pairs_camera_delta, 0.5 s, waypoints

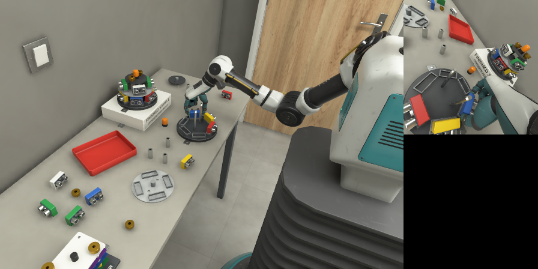R -27 -93 1214, 0 78 63, -99 7 -9, 28, tips 15 16 124, 15 74 125, 6 45 63, -10 42 56, -22 42 51. Base. Camera 737, 7 -78 -63

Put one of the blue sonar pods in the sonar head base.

position x=+0 y=+2 z=+8 rotation rx=-9.5 ry=-2.1 rz=+1.4 grip=-15 thumb thumb_x=+1 thumb_y=+12 thumb_z=-2 index index_x=+1 index_y=-11 index_z=-2 middle middle_x=+0 middle_y=-1 middle_z=+0 ring ring_x=+0 ring_y=-1 ring_z=+1 little little_x=+0 little_y=+0 little_z=+0 | base forward=+0 left=+0 turn_left=+0.0
